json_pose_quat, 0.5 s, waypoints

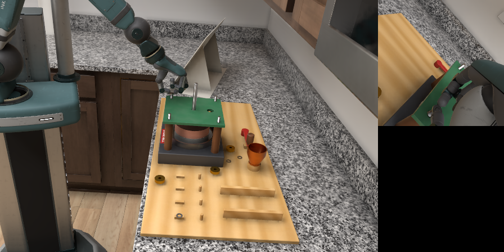R 142 491 1081, 0 0 -100, 19 98 0, 3, tips 18 33 107, 19 58 108, 6 44 65. Base. Camera 1145 179 1556, -82 31 -49, 31 95 8
{"arm": {"position": [0.142, 0.491, 1.081], "rotation": [0.002, 0.096, 0.995, -0.002], "gripper": 0.003, "thumb": [0.018, 0.033, 0.107], "index": [0.019, 0.058, 0.108], "middle": [0.006, 0.044, 0.065]}, "base": [0.000, 0.000, 0.000]}

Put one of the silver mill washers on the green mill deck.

{"arm": {"position": [0.143, 0.492, 1.078], "gripper": 0.000, "thumb": [0.018, 0.037, 0.104], "index": [0.019, 0.055, 0.106]}, "base": [0.000, 0.000, 0.001]}
